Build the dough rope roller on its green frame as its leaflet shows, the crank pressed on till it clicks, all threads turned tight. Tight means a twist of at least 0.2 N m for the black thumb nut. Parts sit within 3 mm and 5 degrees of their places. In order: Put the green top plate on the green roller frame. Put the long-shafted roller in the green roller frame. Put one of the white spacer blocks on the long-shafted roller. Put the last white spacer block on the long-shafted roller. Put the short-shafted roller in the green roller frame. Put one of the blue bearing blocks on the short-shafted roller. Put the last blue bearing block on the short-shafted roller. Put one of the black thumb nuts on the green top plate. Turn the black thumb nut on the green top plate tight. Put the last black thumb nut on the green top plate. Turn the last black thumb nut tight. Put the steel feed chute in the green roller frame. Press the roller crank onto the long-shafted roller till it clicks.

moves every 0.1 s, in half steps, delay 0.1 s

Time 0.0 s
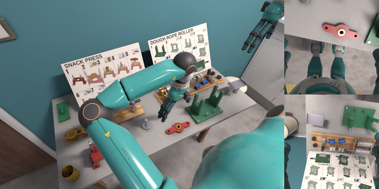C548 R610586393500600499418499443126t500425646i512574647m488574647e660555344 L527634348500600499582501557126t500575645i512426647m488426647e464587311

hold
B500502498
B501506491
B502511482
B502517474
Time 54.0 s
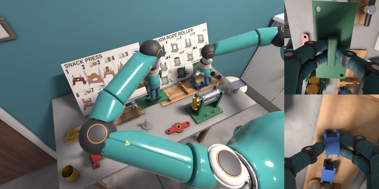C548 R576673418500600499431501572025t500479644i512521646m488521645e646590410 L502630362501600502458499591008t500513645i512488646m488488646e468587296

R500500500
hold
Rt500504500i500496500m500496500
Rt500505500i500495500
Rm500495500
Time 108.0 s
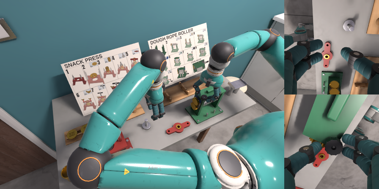C548 R564640369499600500587500451031t500476646i512524646m488524647e628594407 L503626340500600498458502591028t500523645i512478647m488478647e467586278

R500500498502390500500
R500500498500398500500e494518501
R500500498500436500500
R500500500
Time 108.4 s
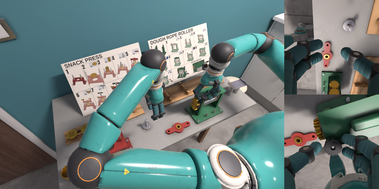C548 R564640369500600499597501525031t500476646i512524646m488524647e626598408 L503625340500600498458502591028t500523645i512478647m488478647e467586279

hold
R500500500500500500500
hold
Rt500504500i500497500m500495500
R500500500500502500500t500505500i500496500
R500500500500506500500t500505500m500495500
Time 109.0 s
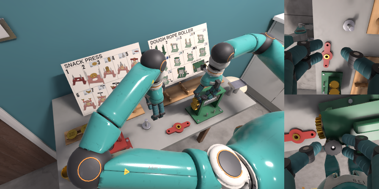C548 R564640369499600499596501530030t500476646i512523646m488523647e626598408 L503625340500600498458502591028t500523645i512478647m488478647e467586278

R500500500500508500500t500505500i500496500m500495500
R500500500500510500500t500505500i500496500m500499500
R500500500500520500500t500502500i500496500
R500500502500534500500t500500499i500496500
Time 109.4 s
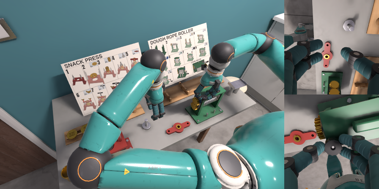C548 R564640369499600500597501524020t500482646i512519646m488519647e626598408 L503625340500600498458502591028t500523645i512478647m488478647e467586279

R500500502500564500500t500502499i500501500m500497499
R499500502500594500500t500511496i500495498m500490497e503480497
R499500502498606500500t500521492i500488496m500483494
R500500502498610500500t500526487i500482492m500478491e512476497
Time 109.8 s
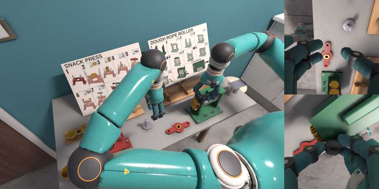C548 R564640369500600500597500478018t500483645i512517646m488519647e627595408 L503625340500600498458502591028t500523645i512478647m488478647e467586279

R502500501500610500500t500521489i500483493m500480492
R502500500500610500500t500517492i500486495m500483494
R502500500498610500500t500519491i500485494m500481493e509476496
R500500500498610500500t500522489i500483493m500480492
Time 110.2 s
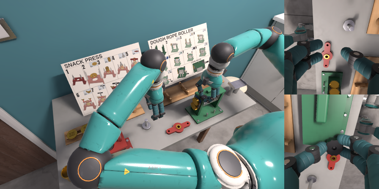C548 R565640369500600500549500413015t500485645i512516646m488518647e628591407 L503625340500600498458502591028t500523645i512478647m488478647e467586279

R500498500500612500500t500523488i500482492m500479491
R500498500500612502500e506472492
R498500499500610502500
R498500499498610500500t500523489
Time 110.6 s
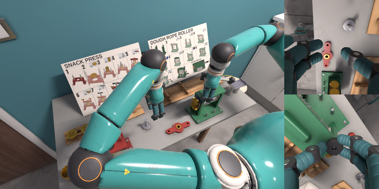C548 R565640369500600500468501405015t500485645i512516646m488518647e630585406 L503625340500600498458502591028t500523645i512478647m488478647e467586279

R498498500498612500500e506472490
R498498500500612502500
R496498501500610502500
R496498501500610500500e503472489
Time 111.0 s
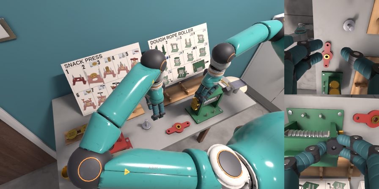C548 R566640369501600500408501460014t500485645i512516645m488518646e631580404 L503625340500600498458502591028t500523645i512478647m488478647e467586279

R496500501498612500500
R496500501500612502500e505470486
R497498503500610502500
R497500503500610500500e504470484
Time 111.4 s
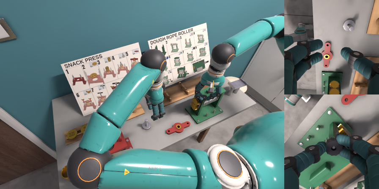C548 R565640368501600500409501541015t500485645i512515645m488518646e632574401 L503625340500600498458502591028t500523645i512478647m488478647e467586278

R497500503500600500500
R499498504500586502500
R499500504500570502500e505478488
R499500504500556500500
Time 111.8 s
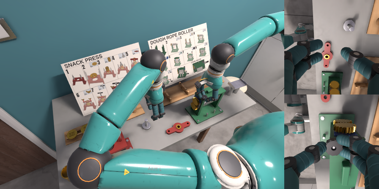C548 R565640368500600500459501591015t500485645i512515645m488518646e632568398 L503625340500600498458502591028t500523645i512478647m488478647e467586279

R501500504500534500500
Rt500524488i500487495
hold
hold
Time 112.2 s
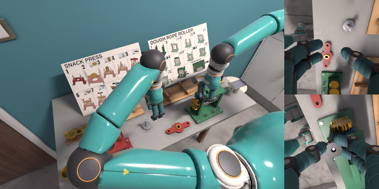C548 R564640368499600499484501599013t500485645i512512644m488519646e632566397 L503626340500600498458502591028t500523645i512478647m488478647e467586279

R505498503501540498500
R505500503500578498500
R507500502500592498500i500490496m500477491e503472481
R509498502500588498500i500493496m500475490
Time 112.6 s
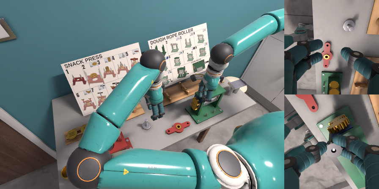C548 R563640368500600500512501599012t500485645i512509644m488520647e632564395 L503626340500600498458502591028t500523645i512478647m488478647e467586278

R509500502500556498500
R512500499500522498500t500524488i500496498m500471488
hold
Ri500499499m500471488
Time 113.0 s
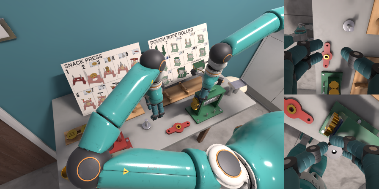C548 R563640369499600500552501586010t500486645i512505643m488521647e632561393 L503626340501600498458502591028t500523645i512478647m488478647e467586279

Rt500518492i500499499m500477492
R512500497500498498500t500506498m500492498
R512500497500494498500t500499500i500501500m500501500
R512500497500488498500t500498500i500502500m500502500
R512500497500478498500t500497500i500504500m500503500
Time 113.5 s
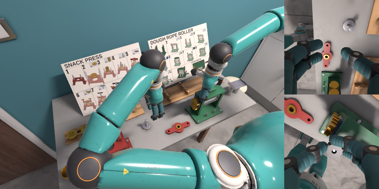C548 R563640369499600500551501586012t500485645i512506643m488522647e632561393 L503626340500600498458502591028t500523645i512478647m488478647e467586279

R514500497501442498500t500497500i500505500m500504500e504510509
R514500497502406500500t500492500i500515502m500505500e504520516
R514498497501388498500t500492500i500519503m500501500e504528522
R513500501501386498500t500494500i500520503m500497499e502532522
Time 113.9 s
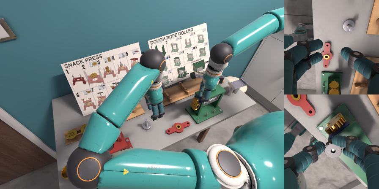C548 R563640368499600500512500599021t500480645i512510644m488526647e632564395 L503626340500600498458502591028t500523645i512478647m488478647e467586279

R507500502500386500500t500498500i500516502e501532520
R500500502500386500500i500503501
R500500502502388500500i500496500
R500502502502388500500e497526513
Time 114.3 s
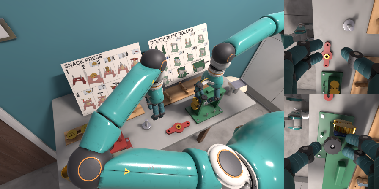C548 R565640368500600500433500574035t500475645i512530647m488524647e632571400 L503625340500600498458502591028t500523645i512478647m488478647e467586279

R500500502502388500500
R500500502501388498500
R500500502500388498500e497528513
R499500502500394500500
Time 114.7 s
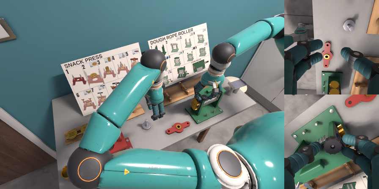C548 R565640369500600501400500499032t500475645i512524647m488524647e632577403 L503625340500600498458502591028t500523645i512478647m488478647e467586279

R500500502500434500500
hold
hold
hold
